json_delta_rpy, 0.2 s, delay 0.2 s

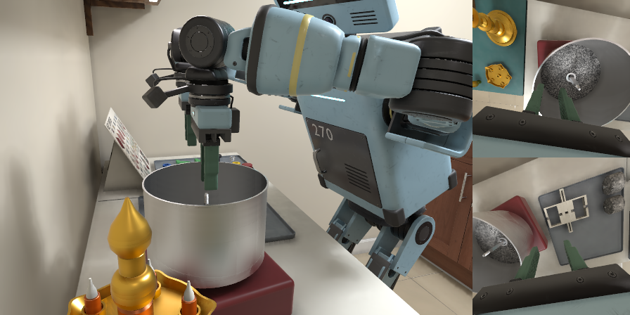R 526 -8 1077, 1 1 -100, -17 -99 -1, 49. L 570 262 1073, 1 -1 -100, -17 -99 0, 30. Base. Camera 731 752 1261, -38 -88 -28, -92 39 2

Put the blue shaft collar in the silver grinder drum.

{"right": {"position": {"x": -5.5, "y": -51.4, "z": -16.8}, "rotation": {"roll": 0.1, "pitch": 0.0, "yaw": 0.3}}, "left": {"position": {"x": -3.2, "y": -41.8, "z": 5.4}, "rotation": {"roll": 0.1, "pitch": 0.1, "yaw": 0.5}, "grip": 0.78}}
